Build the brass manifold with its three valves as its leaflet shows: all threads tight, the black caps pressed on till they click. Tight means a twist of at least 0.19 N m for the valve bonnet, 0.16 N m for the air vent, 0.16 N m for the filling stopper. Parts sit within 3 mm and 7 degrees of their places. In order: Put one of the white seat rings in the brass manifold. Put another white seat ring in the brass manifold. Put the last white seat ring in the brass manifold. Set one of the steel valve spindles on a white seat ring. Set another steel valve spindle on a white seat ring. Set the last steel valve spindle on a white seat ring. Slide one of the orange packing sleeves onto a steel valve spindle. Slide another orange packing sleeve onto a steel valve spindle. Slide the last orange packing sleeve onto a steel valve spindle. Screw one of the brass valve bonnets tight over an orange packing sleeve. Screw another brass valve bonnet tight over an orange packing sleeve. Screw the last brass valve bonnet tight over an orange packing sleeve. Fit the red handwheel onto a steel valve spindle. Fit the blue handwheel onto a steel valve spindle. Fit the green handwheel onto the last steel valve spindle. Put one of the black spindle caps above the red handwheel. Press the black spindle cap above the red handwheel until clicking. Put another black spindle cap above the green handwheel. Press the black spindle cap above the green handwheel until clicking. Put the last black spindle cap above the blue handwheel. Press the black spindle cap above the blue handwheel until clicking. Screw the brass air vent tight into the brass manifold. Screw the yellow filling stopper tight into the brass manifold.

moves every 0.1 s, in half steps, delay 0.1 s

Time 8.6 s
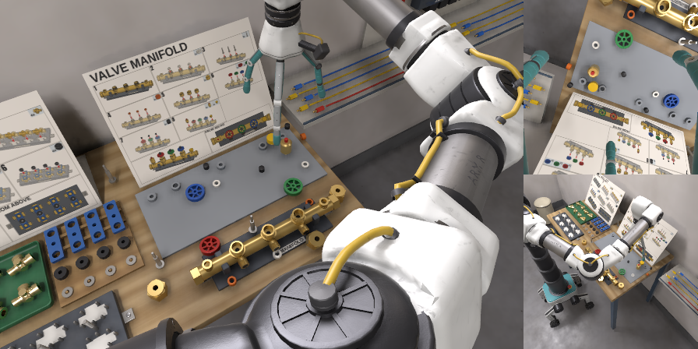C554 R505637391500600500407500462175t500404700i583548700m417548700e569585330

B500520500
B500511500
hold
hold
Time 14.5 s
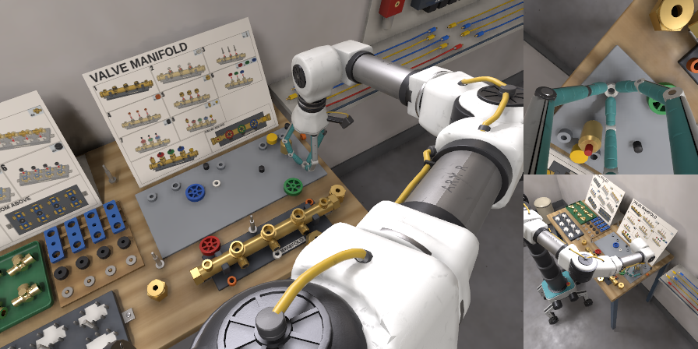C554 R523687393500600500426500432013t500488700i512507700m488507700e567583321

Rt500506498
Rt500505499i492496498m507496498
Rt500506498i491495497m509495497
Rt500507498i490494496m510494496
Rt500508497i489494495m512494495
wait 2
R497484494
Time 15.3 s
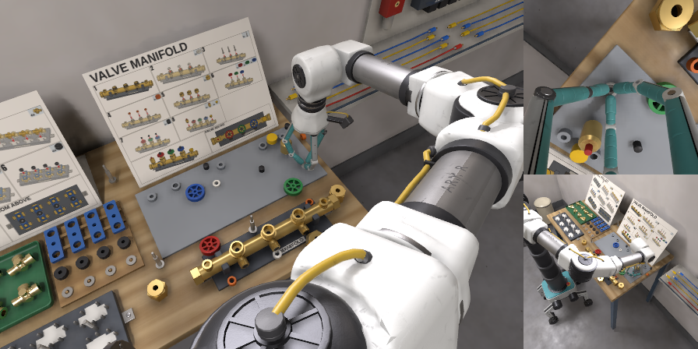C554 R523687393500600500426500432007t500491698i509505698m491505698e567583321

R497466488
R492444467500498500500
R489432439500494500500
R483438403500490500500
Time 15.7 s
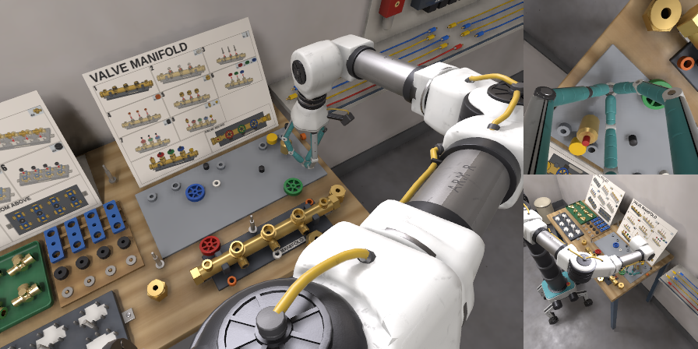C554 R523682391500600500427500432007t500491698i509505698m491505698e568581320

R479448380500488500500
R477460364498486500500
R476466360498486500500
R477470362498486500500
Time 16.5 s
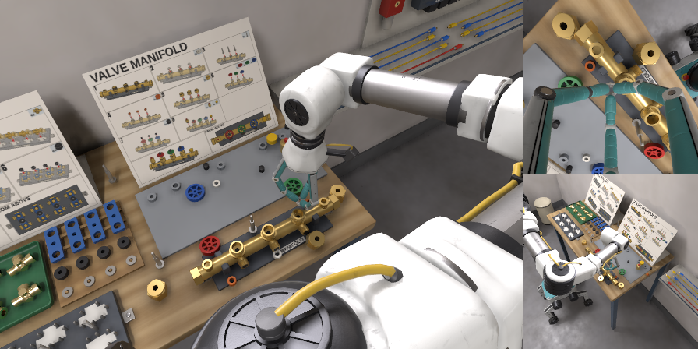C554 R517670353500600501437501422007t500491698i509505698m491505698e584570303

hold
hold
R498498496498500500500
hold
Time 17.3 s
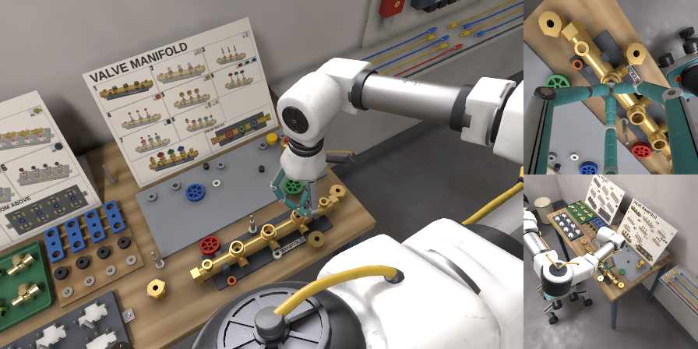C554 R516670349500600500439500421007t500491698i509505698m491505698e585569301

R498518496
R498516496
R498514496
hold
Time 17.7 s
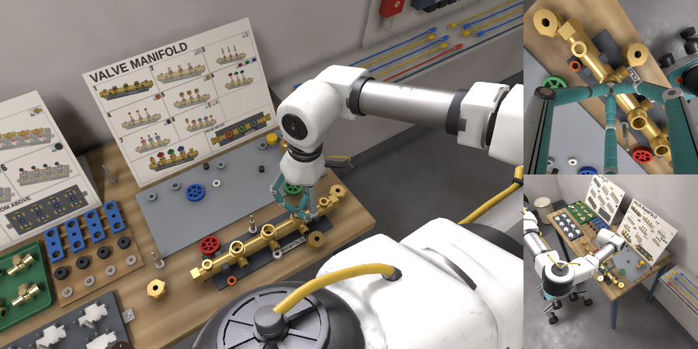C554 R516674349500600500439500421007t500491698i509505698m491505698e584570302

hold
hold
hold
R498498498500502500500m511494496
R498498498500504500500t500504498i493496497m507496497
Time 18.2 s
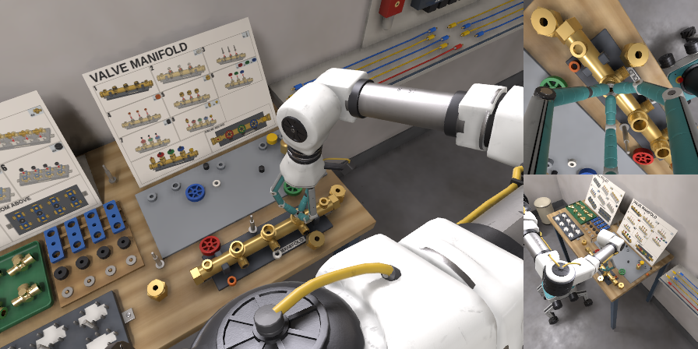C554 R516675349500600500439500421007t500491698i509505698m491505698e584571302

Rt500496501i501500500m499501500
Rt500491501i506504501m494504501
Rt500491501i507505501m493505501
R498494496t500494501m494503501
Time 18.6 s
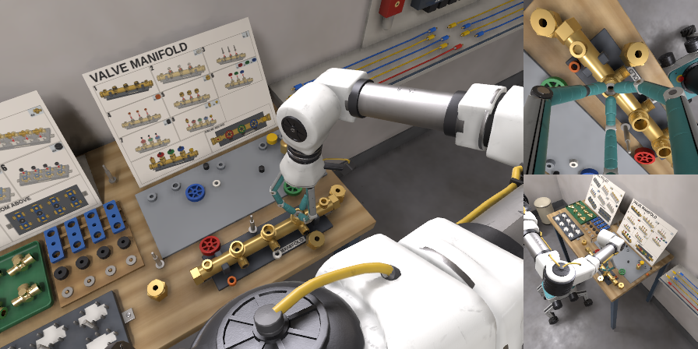C554 R516675349500600500438500422016t500485699i512507699m488507699e584571302

R494484499t500499501
R486472504t500498500i502501500m498501500
R464476518t500499500
R437488533
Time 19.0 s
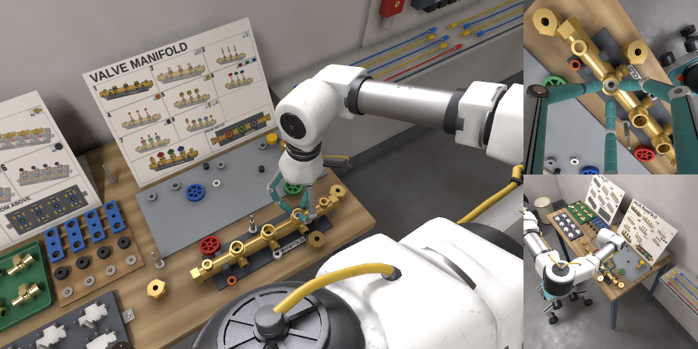C554 R515672350500600500438500422026t500481699i517510699m483510699e584571302

R409506552e442538575
R390518565
R381524570502498500500
R375526570
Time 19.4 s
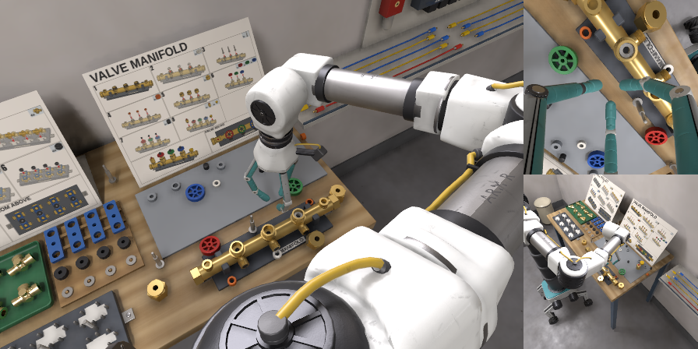C554 R501674358500600499438499422027t500480700i517510699m483510699e576576312

R375528570
R375528568
R379526568
R388524563502498500500
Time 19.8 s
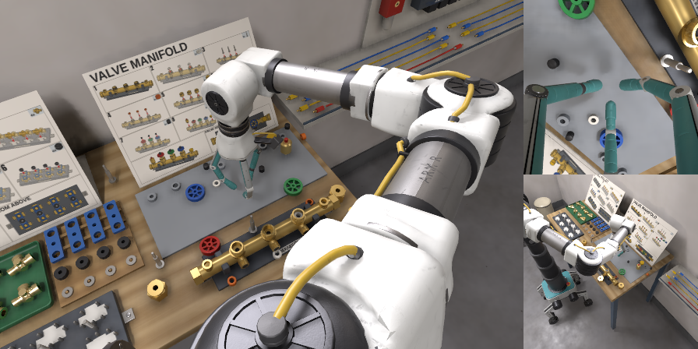C554 R481679370500600499438500421027t500480700i517510699m483510699e559585327

R411518550
R433514534
R462506518
R481502506
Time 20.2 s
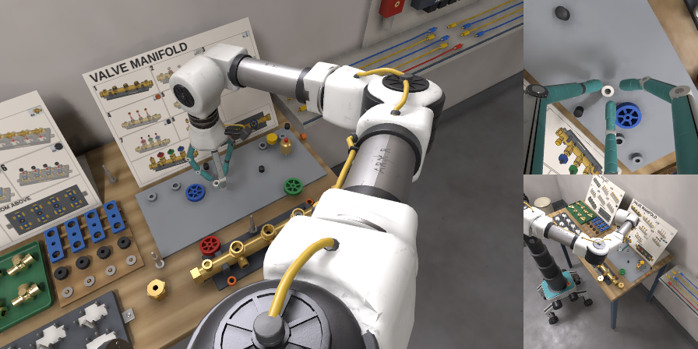C554 R467682378500600499439500421027t500480700i517510699m483510699e544590335

hold
hold
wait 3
R500506498
R498516498
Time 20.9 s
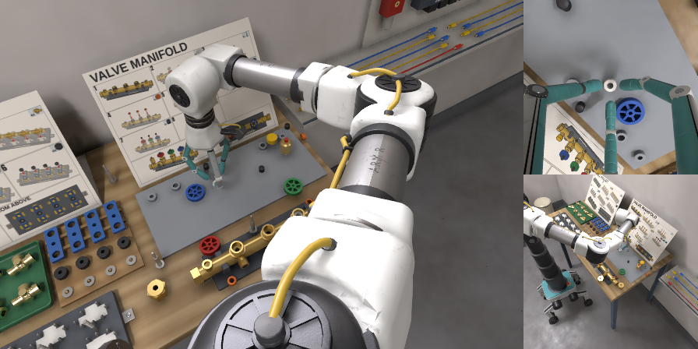C554 R466682379500600500439500421027t500480700i517510699m483510699e541590336

R498524498
R498526498t500503500i498499500m502499500
R500520498t500505500i496498500m504498500
Rt500505500m504498500
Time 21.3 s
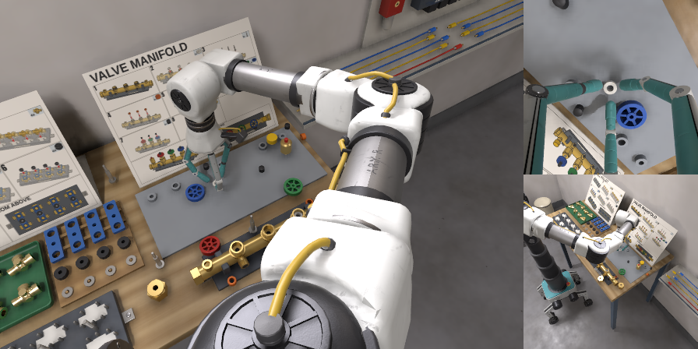C554 R466686379500600500439500421026t500481700i517510699m483510699e541592336

Rt500505500i496498500m504498500
Rt500505500i497497500m504498500
Rt500505500i497497500m504498500
Rt500502499i498498499m502498499
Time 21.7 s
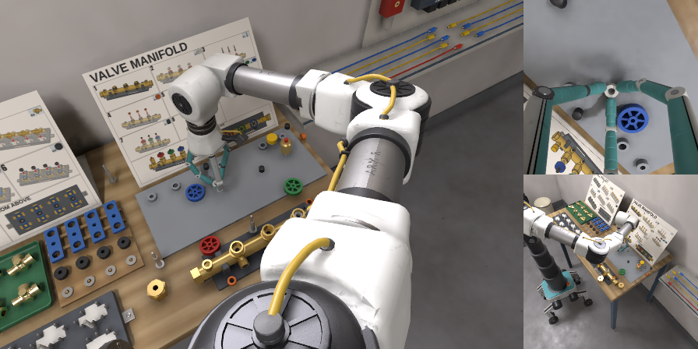C554 R466687379500600500439500421015t500487700i513508699m487508700e540592336

Rt500506497i492496497m507495497
Rt500507497i491495496m508495496
Ri492496497m508495497
Rt500505499i493496498m507496498
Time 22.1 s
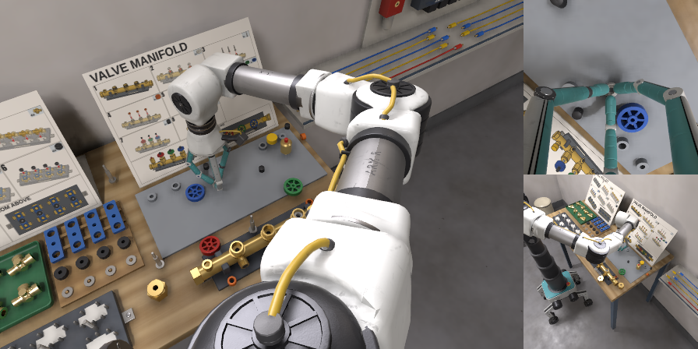C554 R466687379500600500439500421007t500491698i509505698m491505698e540592336

Rt500506498i492495497m509495497
Rt500507497i490494496m510494496
Rt500508497i489494496m511494496
hold
R500494496
R501480494
R512464483
R528448463500498502500e549466487
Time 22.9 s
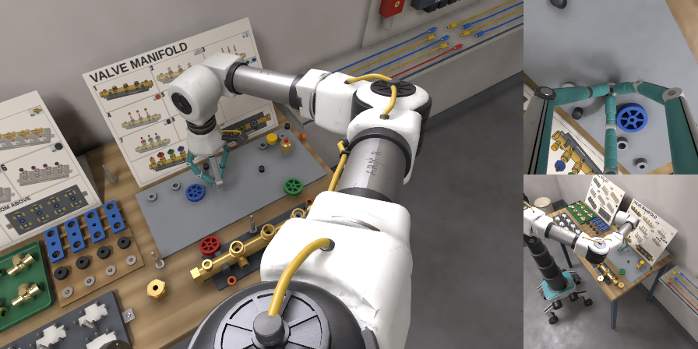C554 R466687379500600500439500421007t500491698i509506698m491505698e541592336

R548442440500496500500e572462474
R564440420500494500500
R572442409498494500500
R576442405498494500500
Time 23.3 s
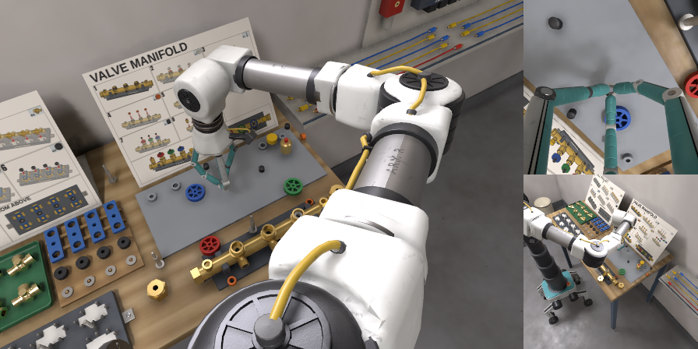C554 R472678372500600501440500420007t500491698i509506698m491505698e550587332

R578444403498494500500
R578442403498494500500
R576444403498494498500
R574448403498494498500
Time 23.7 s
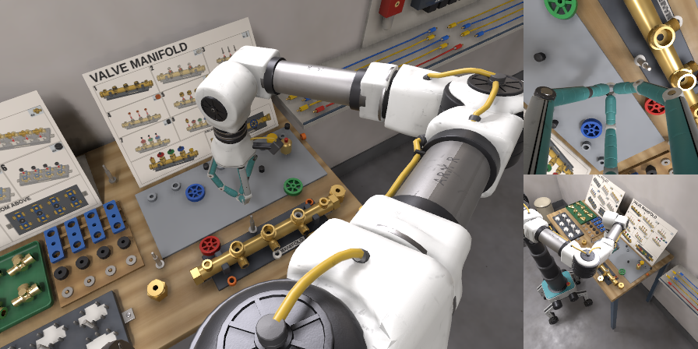C554 R485670357499600501443500418007t500491698i509506698m491505698e565580323

R567468412498494498500
R556496427
R539522449
R523536469
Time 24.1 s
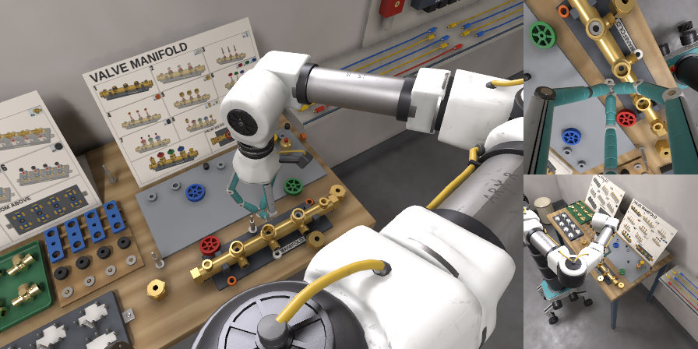C554 R496664343500600500446500416007t500491698i509506698m491505698e577574311

R508532485
R503520492
R500508496
hold
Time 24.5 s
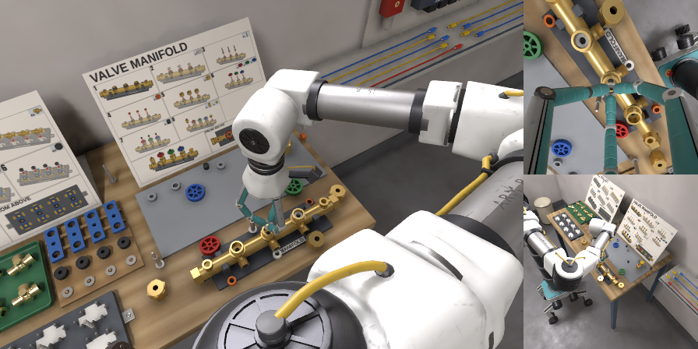C554 R499669340500600500446500416007t500491698i509506698m491505698e579574309

hold
hold
R498508498
R496516498
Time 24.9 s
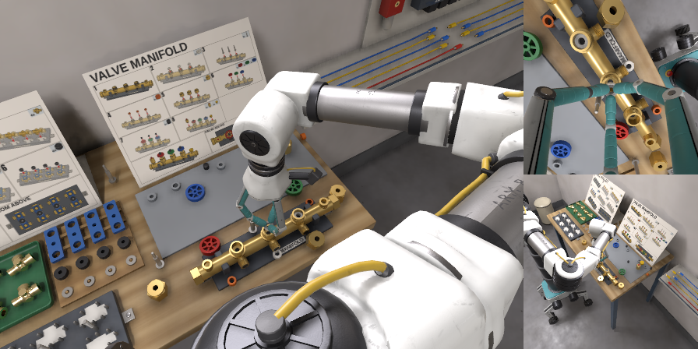C554 R499670340500600500446500416007t500491698i509506698m491505698e579574309

R496522496
R496520496
R498516496
R498512498
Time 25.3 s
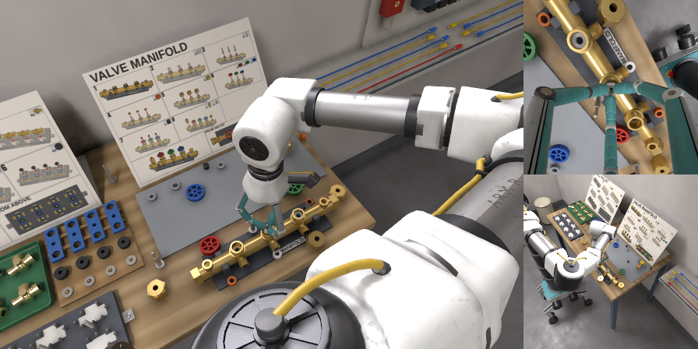C554 R499673340500600499446499416007t500491698i509506698m491505698e578576310

R500508498
hold
hold
hold
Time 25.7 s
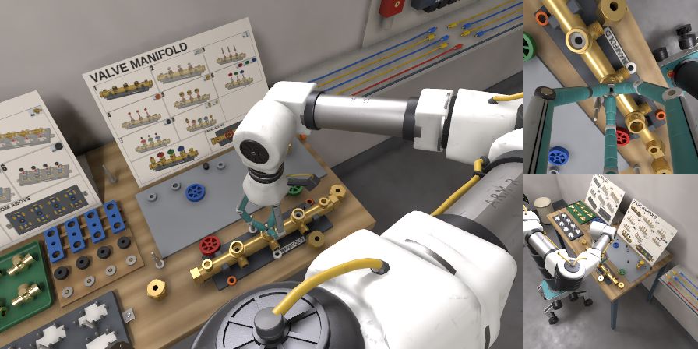C554 R499675340500600500446500416007t500491698i509506698m491505698e578576310

hold
R498498496500502500500t500507498i491494496m509495496
R498496496500504500500t500500499i497498498m503498498
Rt500493501i504502500m496502500
Rt500491501i507504501m493504501
R500498498t500491502
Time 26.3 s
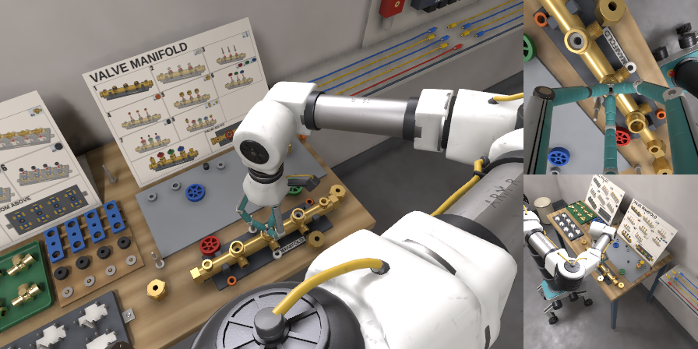C554 R498675340500600499445499417008t500489698i509505698m491505698e578576310

R500496498t500496501
R500484498
R500472496
R503464488502498502500
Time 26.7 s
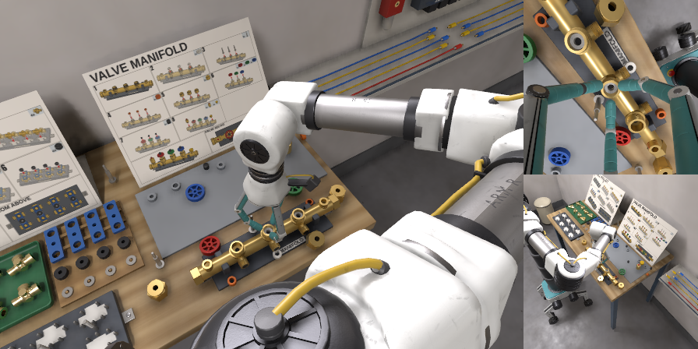C554 R499674340500600499444499417024t500481700i516509699m484509699e578576310

R508468477t500497500i503502500m497502500
R518492462502496504500
R526520447502496504500t500498500
R535550434502496504500
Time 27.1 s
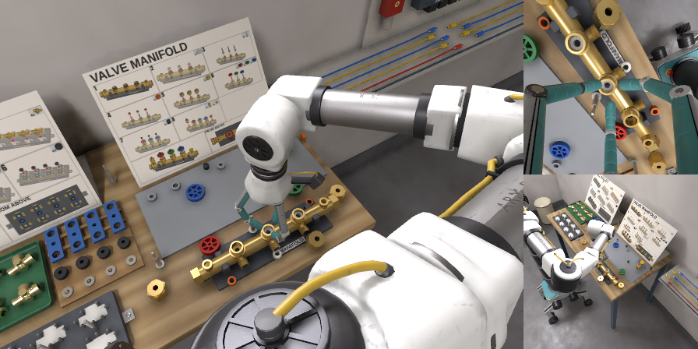C554 R500670337499600501445500416029t500479700i518510699m482510699e581574307

R538566425502496504500
R535566434502498504500
R524560449502498504500
R509546477
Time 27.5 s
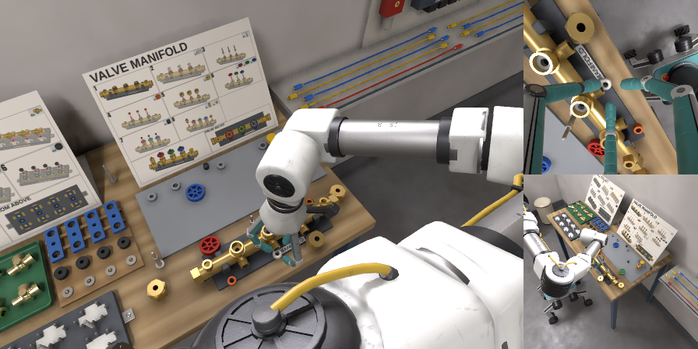C554 R506679327497600502447500415030t500478700i519511699m481511699e585571300

R496532496
R493518507
hold
hold
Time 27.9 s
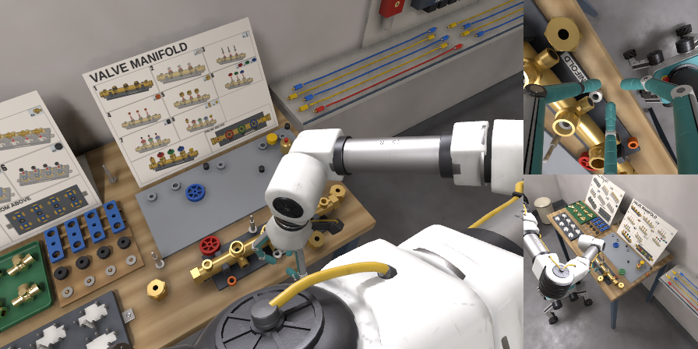C554 R506686325495600502447500415030t500478700i519511699m481511699e585572300

hold
hold
R493502507
R488504515
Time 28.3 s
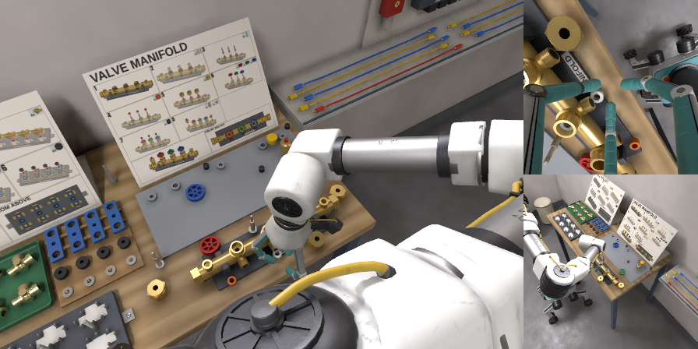C554 R506686326495600503447500415030t500478700i519511699m481511699e585573300

R482508522
R483508524t500503500i498499500m502499500
R486506518t500505500i496498500m504498500
R491502511t500505500
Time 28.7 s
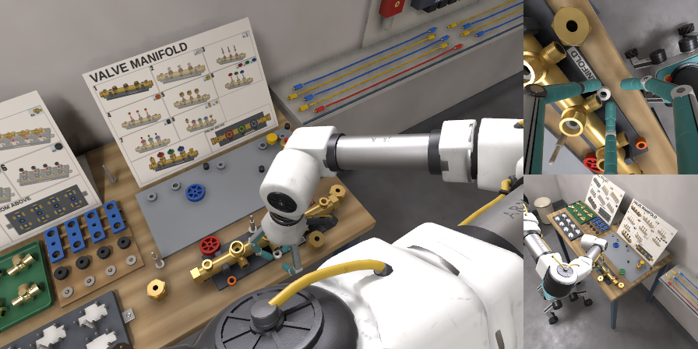C554 R504687329496600502447500415030t500479700i519511699m482511699e583575303

Rt500505500i496498500m504498500
Rt500505500i496498500m504498500
Rt500501500i496498500m499500500
Ri496498500m499500500
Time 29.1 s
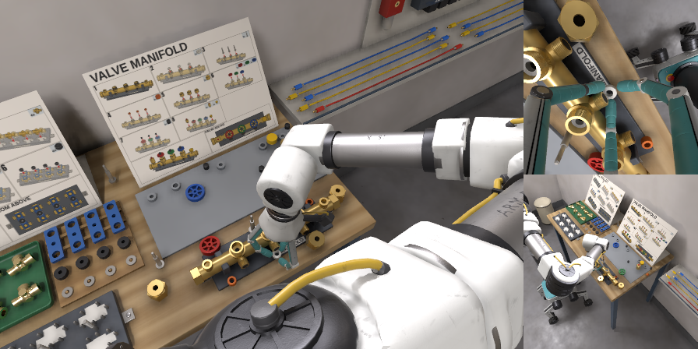C554 R504688330496600502447500415019t500485700i513508699m486509700e582576304

Ri496498500
Ri496497500
Rt500503499i499499499m502498499
Rt500507497i495496497m508495497
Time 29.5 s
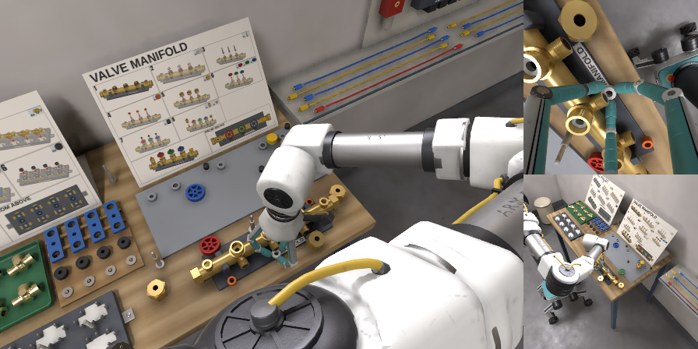C554 R504688330495600503447500415017t500484700i510506700m484509700e582576304

Rt500510497i492495496m511494496
hold
Rt500508498
hold
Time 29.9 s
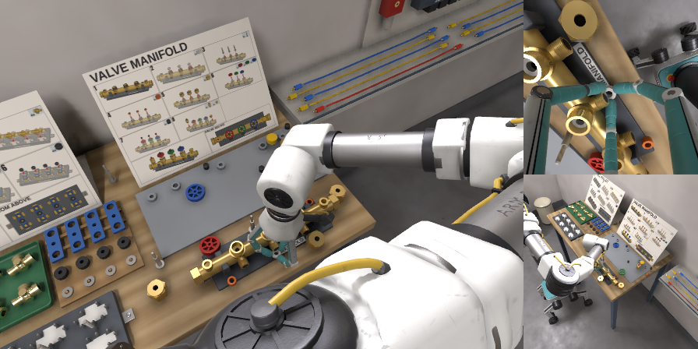C554 R504688331495600503447500415014t500486699i509505698m486509699e582576304

Ri492496497
hold
R498500496
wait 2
R506496483
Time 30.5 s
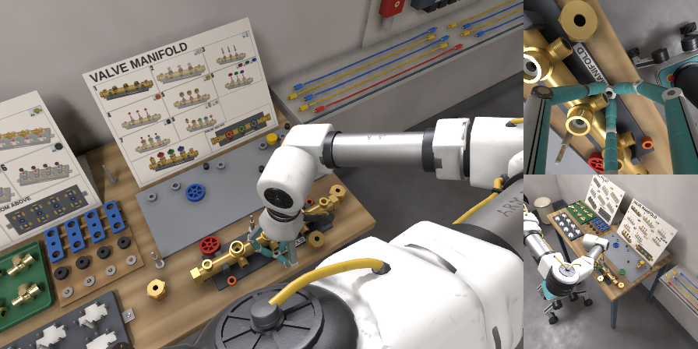C554 R504688331495600503447500415014t500486699i509505698m486509699e582576304

R513488470t500509497i490496497m511492497
R516466464t500511496i489495496m512491496
R508444467500498498500t500506498i494496498m507494498
R480428484500496498500t500505499i496494498m508496497
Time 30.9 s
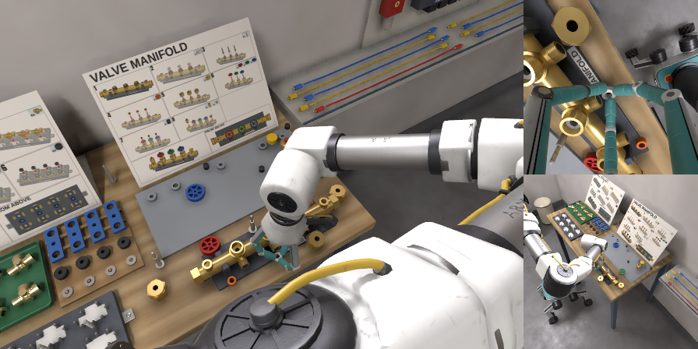C554 R505687327495600503447500415010t500488698i506506698m487507699e584574302

R445422498498494496500e483498528
R413424510497492494500i496494498e459518563
R393430516497492494500e439532583
R395444516497492494500
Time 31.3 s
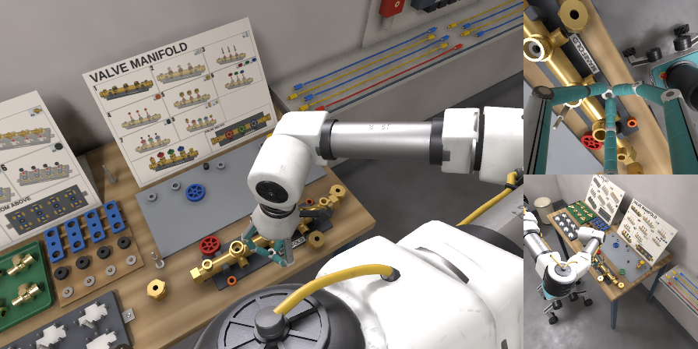C554 R499675326497600502450500414011t500488699i507505698m487507699e582573304

R409460512497492494500t500506498i494496498m509495497
R437486509
R460508504
R482516500t500506499i499499500m508492497
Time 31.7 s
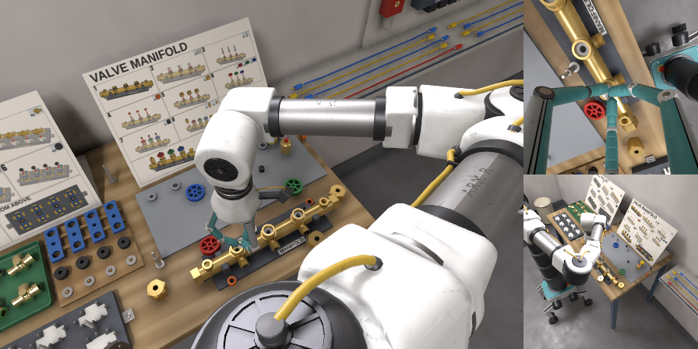C554 R485668329500600500453500412005t500490698i502501697m488509699e571579317

hold
hold
hold
Ri498498499m509493496
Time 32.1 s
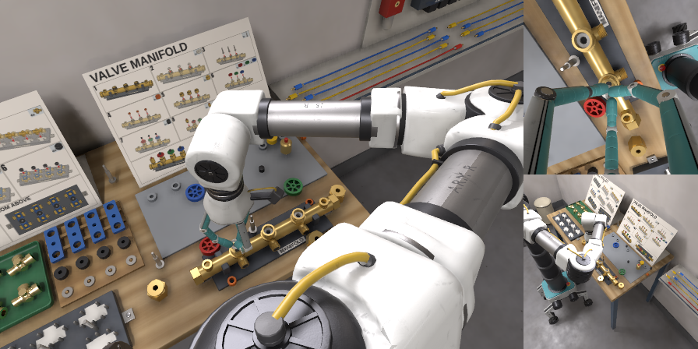C554 R483671329500600500454500411005t500490699i502501697m488509700e569581319

hold
R498490500
R496480502
R491480513
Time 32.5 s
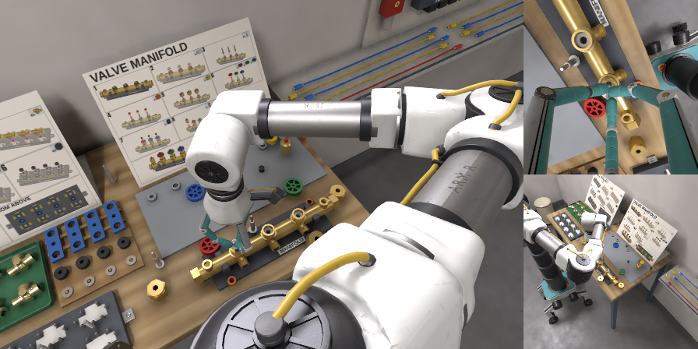C554 R483670329500600500454500411005t500490699i502501697m488509700e569581319

R483492528
R475512547
R467532564
R464546574
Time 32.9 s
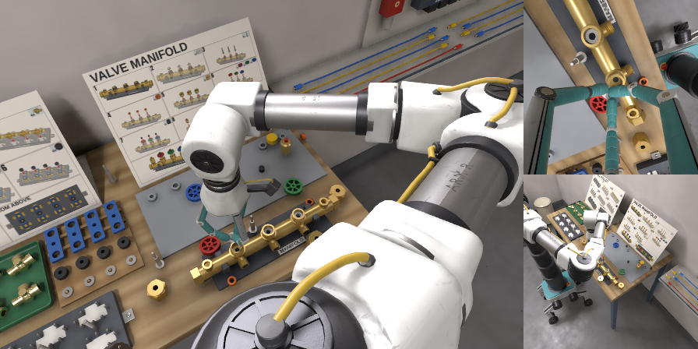C554 R481669333500600500454500411005t500490699i502501697m488509700e567581321

R460554579
R463556581
R462556579e455526527
R467548568e456520525
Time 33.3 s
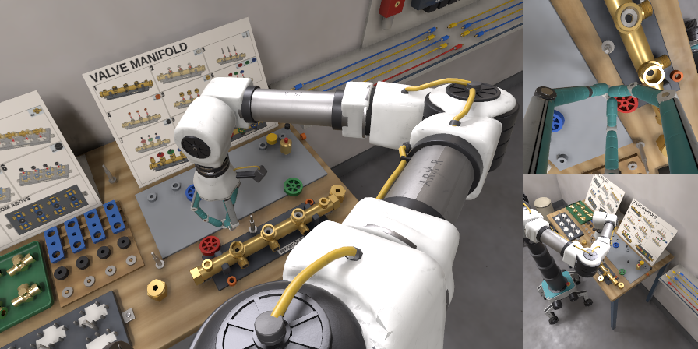C554 R475677346500600500454500411005t500490699i502501697m488509700e559586326

R472538553
R482526536t500507497i496498498m510492495
R490518517t500506498i498499499m508493496
R494512505t500505498i498498499m509493496
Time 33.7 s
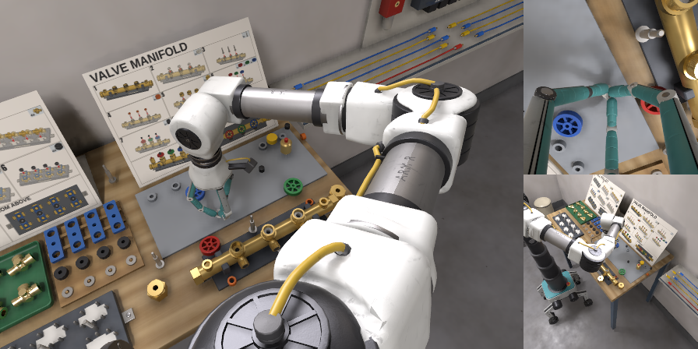C554 R470684356500600500454500411005t500490699i501501697m488509700e552589330

R498508500
R500506498t500506498i498498499
Rt500508497i497497499m510492496
Rt500504499i499499500m505496498
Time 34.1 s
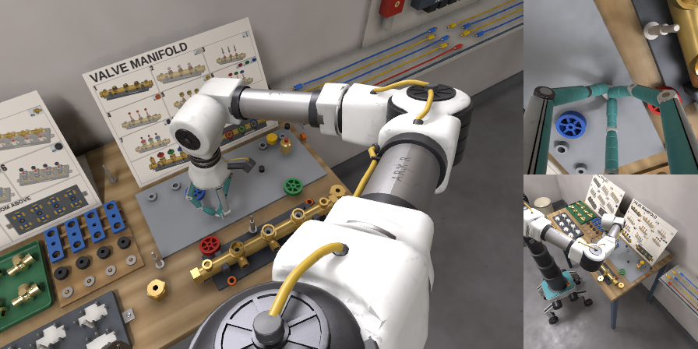C554 R470686357500600500454500411005t500490699i501501696m488509699e551590330

Rt500501500i500500501m500501500
R499500494t500499500i501501500m499501500
Rt500494501i509505501m494503501
Rt500490501i514507502m492503501
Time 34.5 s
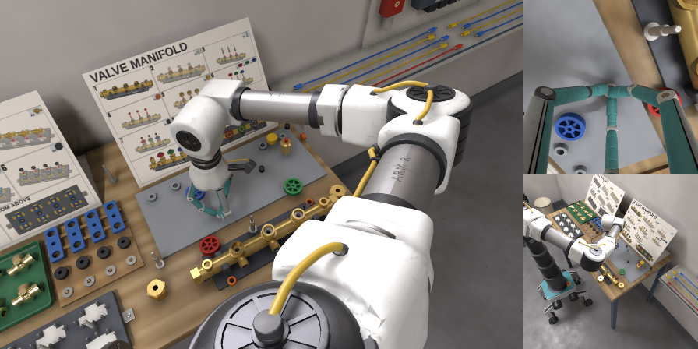C554 R470687357500600500454500411004t500490699i501502697m489509699e551590330

Ri513507503m495501501
Ri508504502m499500500
hold
R500496498
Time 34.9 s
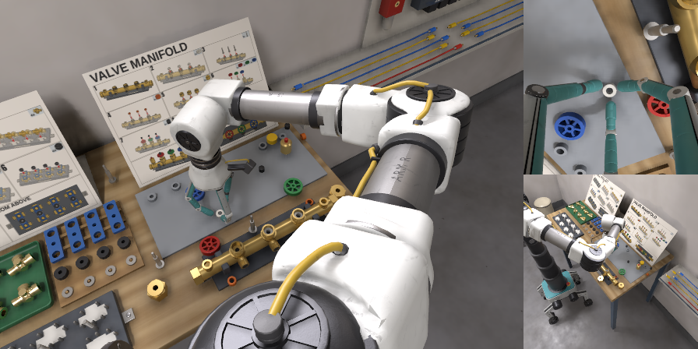C554 R470687357500600500454500411026t500480700i515509699m482511700e551590330

Ri501500500
R500490498
R498484498
R498478496
R500476496
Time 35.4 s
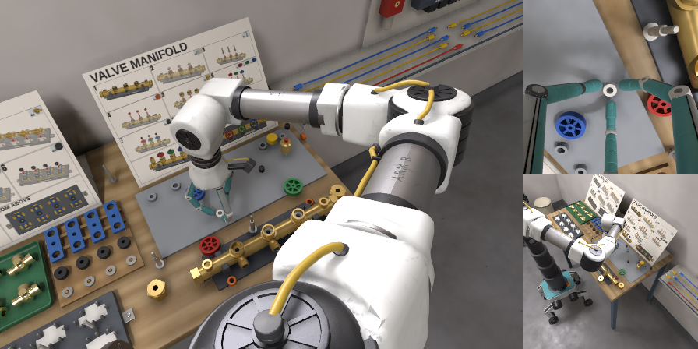C554 R470686357500600500454500411026t500480700i517510699m483510699e552590330

R500478496
hold
hold
hold
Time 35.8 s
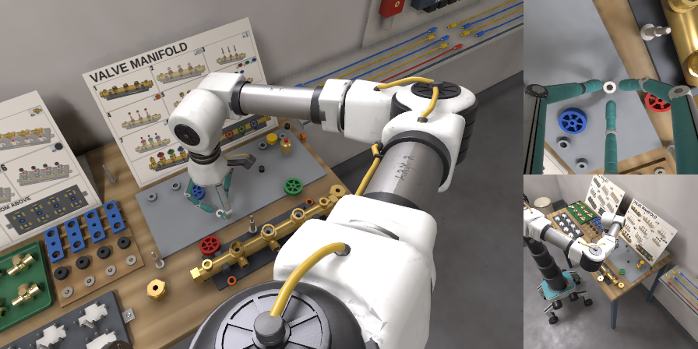C554 R470683357500600500454500411027t500480700i517510699m483510699e552589330

hold
R496506498
R496516498
R496524498
R496526498t500503500i498499500m502498500
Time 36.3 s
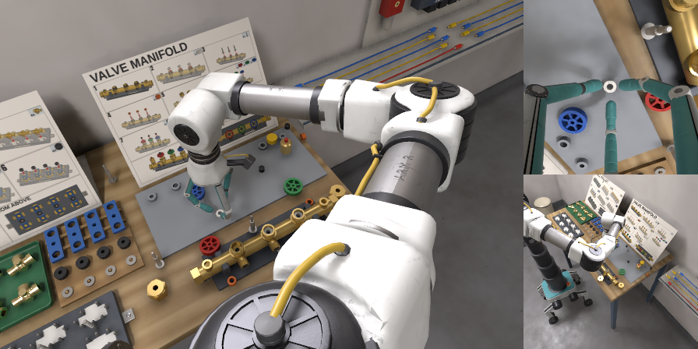C554 R470683357500600500454500411027t500480700i517510699m483510699e552589330

R498520498t500505500i496498500m504497500
Rt500505500m504497500
Rt500505500i496498500m504498500
Rt500505500i496498500m504498500
